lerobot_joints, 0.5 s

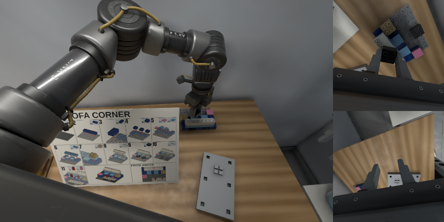R joints 126 53 -123 127 -75 15 57, 419 -360 242, 0 0 -100, -97 -22 0, 42. L joints 97 -4 -112 74 -70 13 46, 550 8 117, 0 0 -100, 85 -53 0, 31. Torso joints 715. Base. Head 15 52. Camera 122 19 644, 60 16 -79, 26 -97 0
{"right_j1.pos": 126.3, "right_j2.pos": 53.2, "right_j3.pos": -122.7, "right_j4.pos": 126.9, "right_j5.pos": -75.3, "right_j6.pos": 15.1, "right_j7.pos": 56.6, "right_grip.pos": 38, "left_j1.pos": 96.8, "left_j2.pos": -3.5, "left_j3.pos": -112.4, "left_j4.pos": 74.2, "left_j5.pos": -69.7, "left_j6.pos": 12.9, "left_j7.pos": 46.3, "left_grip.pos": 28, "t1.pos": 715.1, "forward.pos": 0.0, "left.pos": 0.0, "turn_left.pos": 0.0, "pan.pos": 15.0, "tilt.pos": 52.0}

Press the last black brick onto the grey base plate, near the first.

{"right_j1.pos": 126.3, "right_j2.pos": 53.3, "right_j3.pos": -122.8, "right_j4.pos": 126.9, "right_j5.pos": -75.4, "right_j6.pos": 15.1, "right_j7.pos": 56.5, "right_grip.pos": 38, "left_j1.pos": 88.3, "left_j2.pos": -2.0, "left_j3.pos": -110.9, "left_j4.pos": 52.6, "left_j5.pos": -72.0, "left_j6.pos": 10.8, "left_j7.pos": 70.6, "left_grip.pos": 0, "t1.pos": 715.1, "forward.pos": 0.3, "left.pos": 0.0, "turn_left.pos": 0.0, "pan.pos": 14.9, "tilt.pos": 52.0}
